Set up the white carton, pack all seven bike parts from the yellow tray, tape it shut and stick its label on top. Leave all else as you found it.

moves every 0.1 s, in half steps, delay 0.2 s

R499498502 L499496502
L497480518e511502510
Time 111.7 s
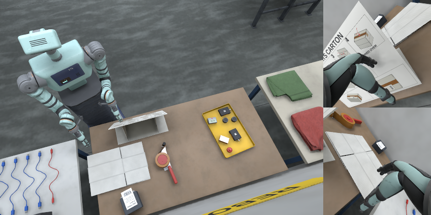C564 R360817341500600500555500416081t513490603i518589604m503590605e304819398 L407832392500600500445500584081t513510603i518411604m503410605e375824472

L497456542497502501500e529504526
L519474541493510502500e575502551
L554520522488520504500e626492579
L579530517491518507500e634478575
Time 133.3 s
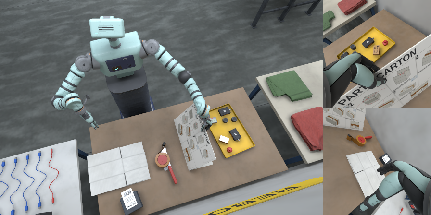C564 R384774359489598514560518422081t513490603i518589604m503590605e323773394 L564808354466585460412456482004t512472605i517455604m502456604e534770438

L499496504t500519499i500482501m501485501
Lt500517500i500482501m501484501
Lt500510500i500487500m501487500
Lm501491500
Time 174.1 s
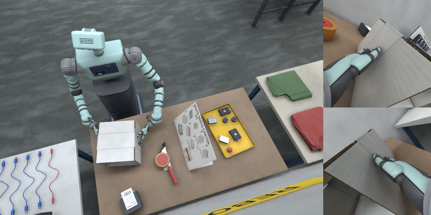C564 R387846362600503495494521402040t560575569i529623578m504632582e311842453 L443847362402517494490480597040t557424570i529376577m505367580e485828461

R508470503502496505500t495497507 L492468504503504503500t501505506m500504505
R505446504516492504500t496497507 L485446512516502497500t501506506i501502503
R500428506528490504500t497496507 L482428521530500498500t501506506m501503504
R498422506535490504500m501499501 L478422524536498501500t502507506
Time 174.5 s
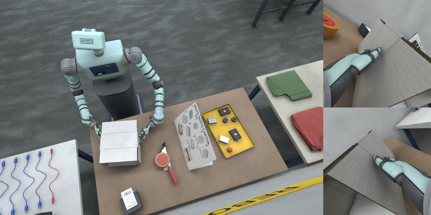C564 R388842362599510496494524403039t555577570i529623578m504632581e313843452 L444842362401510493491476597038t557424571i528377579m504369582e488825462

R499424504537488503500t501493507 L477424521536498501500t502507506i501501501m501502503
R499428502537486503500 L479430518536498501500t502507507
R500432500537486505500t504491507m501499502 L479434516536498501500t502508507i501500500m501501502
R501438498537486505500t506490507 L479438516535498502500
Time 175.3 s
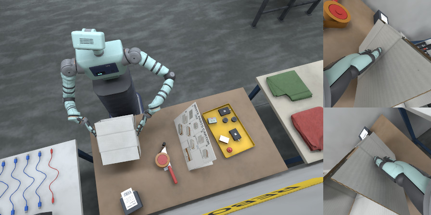C564 R384814362598511514502571430039t553576572i529623578m505632581e302829423 L440815369402511487483429568039t557425571i530378579m505369584e510794459

R505464493536486507500t507489507 L480462508536498507500i499499499
R505470493537486505500t506488507m499499502 L481468506536500507500m500499500
R505474493536486507500t505489507m498499501 L481472506535500509500t502509509
R507480492536486507500t505489507e512450449 L482478504535500509500
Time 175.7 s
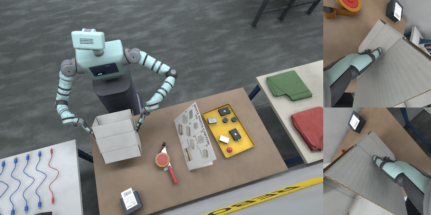C564 R383807359597510523502588453040t557575572i529623578m506631582e297816409 L439807370402510483483412544040t557425571i529377578m505369582e512784454

R508486490536486507500e520454452 L483484505535500509500t502510509
R510494491535486509500m498500501e523454455 L484490503534498511500t503510508
R510500489535486509500t501492508e528458459 L483494500534498513500
R512508490535486509500m500501500e534464461 L485504501534498513500
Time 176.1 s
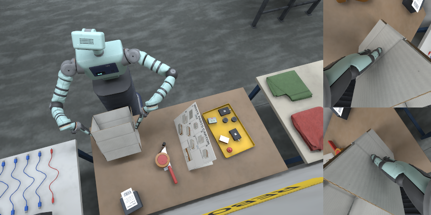C564 R383804356595508532499598479043t562572572i529623578m505631583e298805400 L438804371403509480487402518040t557425572i529377578m505368582e511779450

R514516490537486509500t498494507e541468464 L485514501535498515500t503510507
R514524490537486509500t498494507 L485520501534498517500t503511507
R514530492533488510500t495497507 L485524499530500516500t503511508
R513536499521490506500t492498508m501501498 L487530500517502511500t502511509m500501502
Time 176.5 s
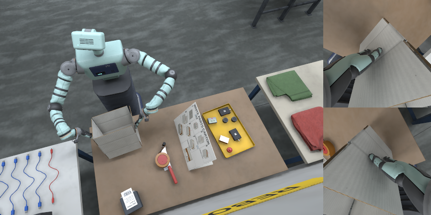C564 R383807352592506540491599505046t566569572i529623578m504631583e304798393 L437808371403507475495401490040t557425572i528377578m505368581e509779447

R509538505t491499508 L489532500t503511509
R497530501503496499500t489502506 L500516496498508506500t503512509m500500501
R490516492501498496500t482511504m500502497 L510502491496510505500t499508508
R487506495493496495500t481514501 L511492493487508501500t499506506
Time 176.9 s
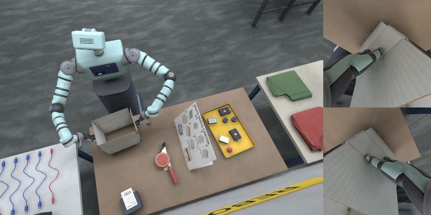C564 R383813351591505542487598515057t571557577i529623578m505630585e307797392 L438815371404507474499402478044t560430574i528377578m504369583e508782446

R485498507485496494500t483514500 L508486507478506496500t499504505m500499499
R480490518477498492500t490514494 L507480522472504494500t501501501
R477482521474500490500t501507493e474524524 L507478528469502493500t500493495
R486486516483500494500t505504493 L503486520481500495500t500492493
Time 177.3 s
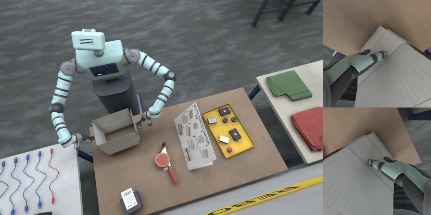C564 R380813350590505542492600505046t553568581i529623578m505630585e302800395 L441814371403506477496401489051t559436581i528377578m504368582e511782450

Rt505502495 L502494507494500498500t499492494
R501500498
hold
Lt499499499
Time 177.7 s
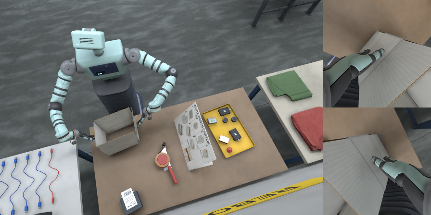C564 R377811352591506542495600494040t557574573i529623578m505630585e300802397 L442812374403507476493400501043t559428574i528377578m504368582e512781453

L498496506
R500496506
R500496506
hold
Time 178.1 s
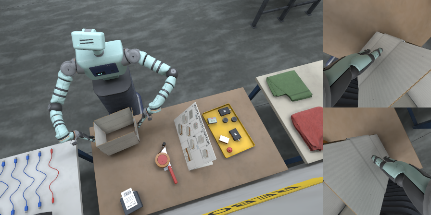C564 R378812352591506542495600495040t558574573i529623578m505630585e300802397 L442812374403507476493400501041t558426573i528377578m504368582e512781454

hold
hold
hold
R501450498494490498500 L500458506494502498500
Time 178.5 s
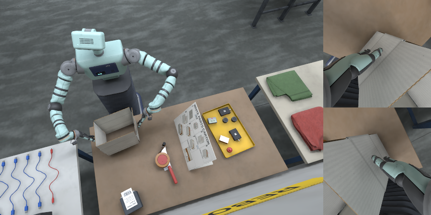C564 R378812352591506542495600495040t558574573i529623578m505630585e300802397 L442812374403507476493400501042t558427573i528377578m504368582e512781453

R503402492489482496500 L501418509491504497500
R503388491489480496500e521432461 L503406510491506497500
R505392493487480495500e526436465 L504408508491506497500
R510414502483482494500 L501412509491504497500
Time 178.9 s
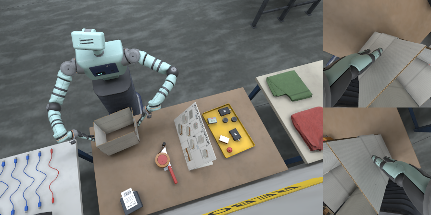C564 R378798351587507549498599489040t558574573i529623578m505630585e302792391 L442801375403507478491401506042t558427573i528377578m504368582e514774454

R518440515481482493500 L495422507490504498500
R527468529476482491500 L474446501489508496500
R534494540472482490500 L451472495485512494500
R533514542470482489500 L441496491485514494500
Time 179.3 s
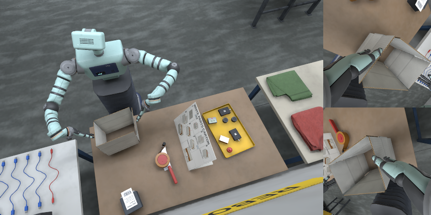C564 R381782353579511560505597476040t558574573i529623578m505630585e305786388 L441783376402509481489402513042t558427573i528377578m504368582e514767453

R532524540470482489500i500499501e524554511 L440512490485516494500m501501501
R528532538469480491500 L443526492486516493500
R527540538469480493500i499498503 L447538493486514491500m504503504
R524546532471480498500m499501498 L453546495490514486500
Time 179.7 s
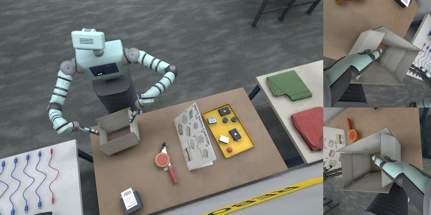C564 R388786361572521567516588455041t558574573i529623577m505631583e309795390 L429784374401514491485405525042t558427573i528377578m502366579e509769444

R520548527473482505500i500501498 L457548495494514481500m503502503
R520550522474482512500m499500499e523528508 L464550493499514478500m501501501
R518550520477480517500m500500499e524520505 L472552496505514476500
R513550516482480521500e522508499 L479554499507514475500m498501500
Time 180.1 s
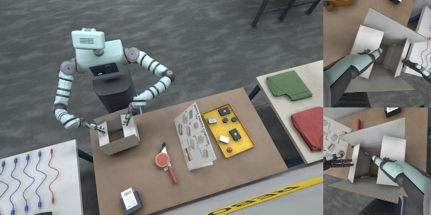C564 R392796368562540568521575437040t558574573i528621581m504632582e312803393 L420793373404528500473410533041t558427573i528377578m508369583e503770436

R508550512482482525500m501500498 L486554503509512476500m497500498
R502552507483482528500m500500498 L493552506511510476500m496499497
R494550504487484529500m499501497 L500550506511508476500m496498495
R489546500489488530500m498502495 L506544507510504478500m495496493
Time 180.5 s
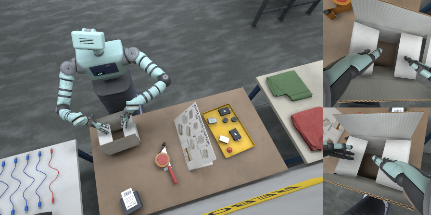C564 R394807370543561566518566427039t558574573i528620582m506631584e315803392 L417805373413547511458415532040t558427573i528377578m508371586e497769429

R486542497490492528500m498503493e510496497 L510534508510502480500m495496491
R486534497492498523500m497504492 L511526506508500484500m494495492
R486522497494500517500m496504492 L509518505505500487500m494495493
R490510498497500509500 L507508505
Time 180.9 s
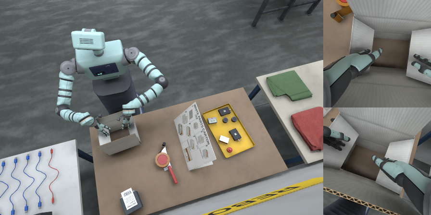C564 R391818370524574563511562422040t558574573i528620582m507632582e316801391 L418815374422560518445421528040t558427573i528377578m507371582e493768425

Rm495502497 Lm496496497
Rm494501499 L501498503502498501500
Rm494501500 Lm497498498
Rm494500501 Lm497499499
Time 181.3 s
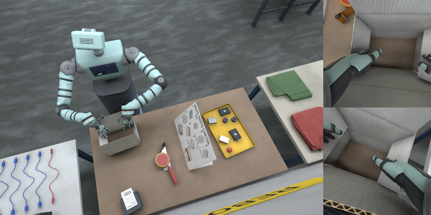C564 R389821369519577561507561421040t558574573i528620581m507633579e316801391 L419817375425563519442423527042t558427573i528377578m504367580e493767425

Rm494501500
hold
R503490503502502494500 L497490501499498504500
R512470507509504482500 L490472498494498517500m498499498e510516508
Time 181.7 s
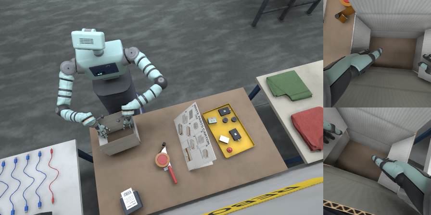C564 R389821369519577561508561421040t558574573i528620581m505633580e316801391 L419817375424563519442423526042t558427573i528377578m504368581e493767425

R518454509515506471500m496501499 L487456495490498526500
R517448506516508470500m499500501 L492448497487494529500
R509448503516512470500e499510508 L498446499489492530500m500499499
R502448501517516472500m501499502e497514509 L504446500491490529500
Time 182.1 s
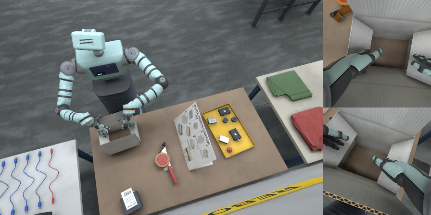C564 R392814370532568566515565425041t558574573i528620581m501634579e315802391 L417810374416553514453417530042t558427573i528377578m503368581e497770429

R498446499516516474500m503499502 L506442500492488527500m501500500
R498436499516510480500 L504434500490490522500m502501501
R502420501514504486500m503499501 L503422497487492517500m502501501
R503408503512498492500e505444474 L500414494486492510500m501501501
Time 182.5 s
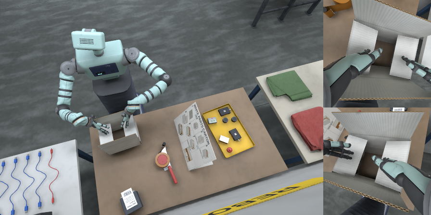C564 R394802370551552569521570432040t558574573i528621581m503632581e313801392 L418797373406535504468411534042t558427573i528377578m503367581e502770434

R504398506510496495500e510434472 L496408492485492507500
R505396510510494495500e510426472 L495408492485494507500
R503410527510494495500e503438480 L495420479483494506500
R497442559508494496500e489472496 L497446450485494505500
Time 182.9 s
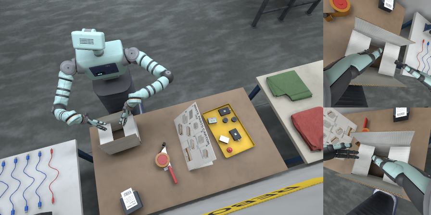C564 R395781371553542574526574438040t558574573i528621581m505631582e314787386 L418778371404528495473413542041t558427573i528377578m504368582e503762435

R491474586505496498500e476502506 L497474427488494504500
R487498598505496498500e472520513 L499498416490496503500
R486512601505496498500e473530516 L500512413492496504500
R487514604505496498500e475530516 L501516411492496504500
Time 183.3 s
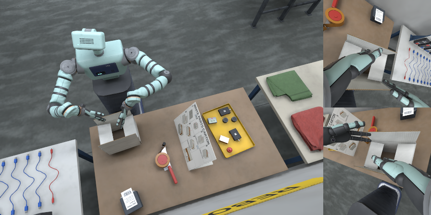C564 R394770385551537577530577443040t558574573i528621581m505632582e310785386 L417768358404524488474417550041t558427573i528377578m504368582e497762429

R489512588e482524513 L501514428493496502500
R493506547 L501508464
R498500516
hold
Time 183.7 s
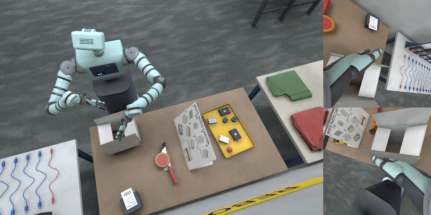C564 R391773404550534579532578446040t558574573i528621581m505632582e306789389 L418771340403521486475419553041t558427573i528377578m504368582e489765422

hold
L499498502
hold
R501500498
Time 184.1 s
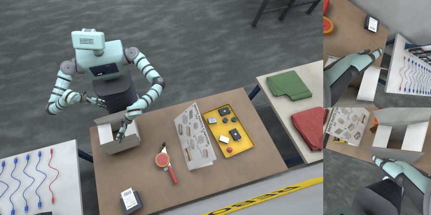C564 R391773405550534580532578446040t558574573i528621581m505632582e306789389 L418772340403521485474419553041t558427573i528377578m504368582e489766422

hold
hold
hold
R513538505500506500500 L500538500500506500500
R524574505500510500500e512570524 L499574497500510500500
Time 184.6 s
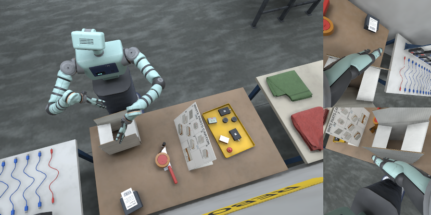C564 R391773405550534580532578446040t558574573i528621581m505632582e306789389 L418772340403521485474419553041t558427573i528377578m504368582e489766422

R525566496500510500500e518564521 L497564503500510500500
R521538484500508500500e517536513 L494538517500508500500
R518508468e518508498 L487510536
R519488456e524488488 L484490549
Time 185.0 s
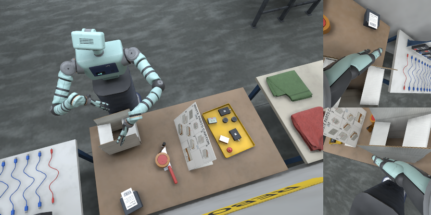C564 R396786404555534576529578445040t558574573i528621581m505632582e309801393 L417784340403521491478419554041t558427573i528377578m504368582e489774422

R519490449e526488486 L484494556
R518500447i501503496e525496490 L482504555
R518512447i503504494e525504496 L482516553
R517524449i504505492e525512501 L482524549m498501502
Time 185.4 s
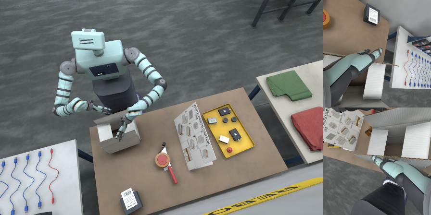C564 R400786393555533576528579445039t558574573i526619584m505631583e314799391 L414785350403521492478420555042t558427573i528377578m506368581e494774427

R515534454i504505492m502504496e523520506 L484534543
R512542462m503507492e522528510 L486542538m494503505
R510546472i500502497m502509489 L490546528504500501500m491503505
R508544479i499501499m503510487 L494546517m488503506
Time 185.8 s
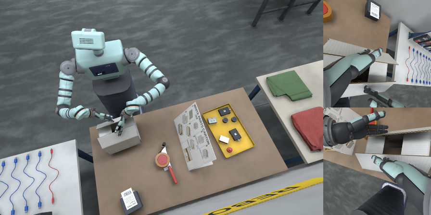C564 R404792383555534576528578445037t558574573i529622579m503625590e319802391 L411791360403522492477421556042t558427573i528377578m514366578e498777431

R504526489m503511485 L495530509m486503506
Rm500509486 Lm485503506
R497500501m498507489 Lm485503505
L497500503m486503503
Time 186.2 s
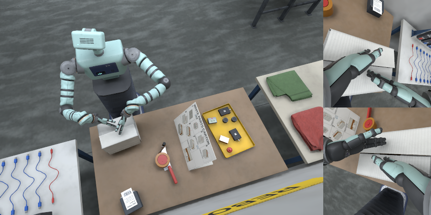C564 R405799379555534576528578444041t558574573i529623578m509632582e320805393 L410798363403522492477421556042t558427573i528377578m513368582e498781432

Lm486502502
Rm495503495 Lm487500499
R498482499m495502497 L498484499m489498497
R498442499m494501499e501462479 L498444499m490497495
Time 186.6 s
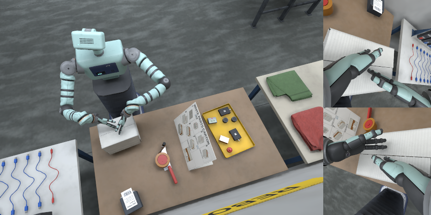C564 R405799379555534576529578444043t558574573i529623578m509635577e320805393 L409798363403522492477420556040t558427573i528377578m505372587e498781432

R493412502m494500500e501438468 L504412501502500501500m493497495
R485406501497498501500m495499501e494430470 L510408508501504498500m497497495
R479420499490494503500m497499501e490432475 L516422514496508492500m500498497
R473446498482488508500m500498502e489444483 L520448514491516484500m506499499
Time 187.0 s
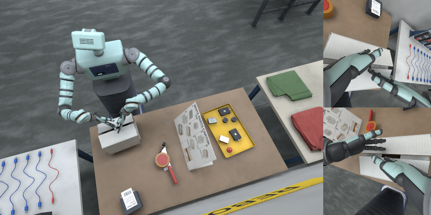C564 R404786379555534576528578444043t558574573i529623578m503635577e319794387 L410785363403522493478420556041t558427573i528377578m495369583e499771431

R465470496474484512500m502498503 L525472513489522479500m508500501
R462480492472482511500m503498503 L529484515489524477500m508500501
R458484493472482511500 L530488517488524476500
R455486494472482513500 L531488520488524476500
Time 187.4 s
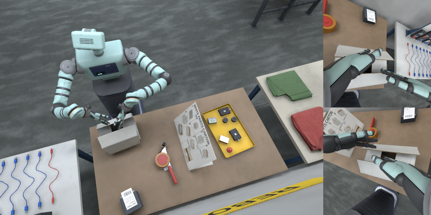C564 R398776377546550574529570435042t558574573i529623578m503633580e316783385 L415776367406535503475427564042t558427573i528377578m501368582e500764432

R457484495470480512500 L533488521488524474500
R457484495470480512500e485478501 L533488521488522474500
R457486495472482513500e482480502 L531488520488524476500
R457486495472482511500e473472505 L531488520488524476500
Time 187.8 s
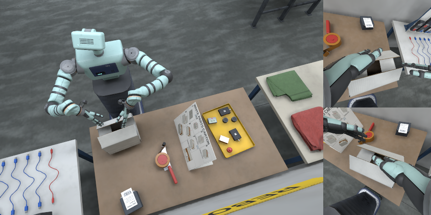C564 R388774375530569566534557425041t558574573i529623578m504632582e311776384 L423774371416553515475438574042t558427573i528377578m505368582e502760435

R457486495472482511500e467468507 L531488520488524474500
R457486495472482513500e467468509 L528488521488524474500
R457486495472482513500e466470511 L530490522488522476500
R457486495472482511500e470474512 L530488522488522476500
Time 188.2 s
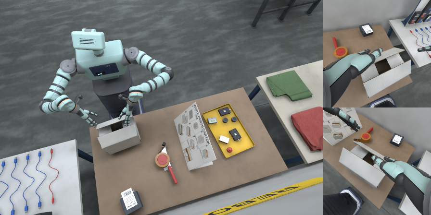C564 R378772373515584552540543419041t558574573i529623578m504632582e303769386 L431773375432569524479450584042t558427573i528377578m505368582e504756437

R457486495472482511500e472480513 L530488522488524476500
R456486497472482513500e474492512 L530488522489524477500
R456488497472482513500e476498512 L531490520490524475500
R457488495472482511500e473496516 L528490521488524474500
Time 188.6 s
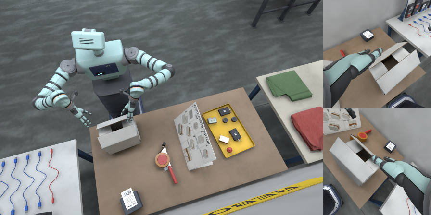C564 R368770370501594533548529417041t558574573i529623578m504632582e296764389 L438771380450582527486462591042t558427573i528377578m505368582e506753441

R463488497477486511500e475496514 L530490522488522476500
R480492501489492507500e489496507 L530490522488522476500
L530490524488524474500
R501498503500500500500 L532490523488524474500
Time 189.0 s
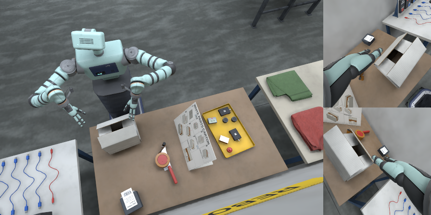C564 R359768369490598515556518419041t558574573i529623578m504632582e291763392 L446770384472592526497472596042t558427573i528377578m505368582e508751444

L532490523489524477500
L530490524489524477500e509504516
L525492520491520479500
R499498502 L511494510495510490500
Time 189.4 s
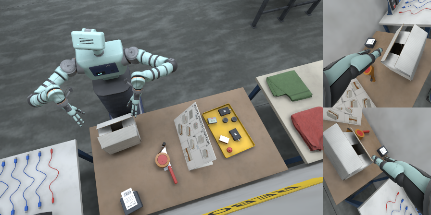C564 R359768369490598515556518419041t558574573i529623578m504632582e290763392 L454769389494598520511480597042t558427573i528377578m505368582e510750449

L502496505
hold
hold
R500494504e491480507 L499492504e500488500
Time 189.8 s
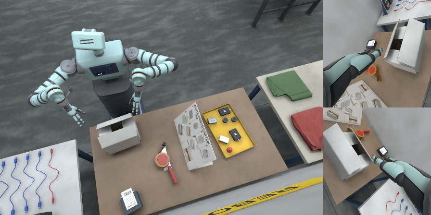C564 R359768368490598515556518419041t558574573i529623578m504632582e290763392 L456768391503598517516483597042t558427573i528377578m505368582e511750450

R500478506e467422531 L499478504498500499500e499458515
R498460506498500499500e461384547 L498462506e495432524
R498452506e473388543 L497454508e494428523
R499456504e487410534 L499458504e494440515
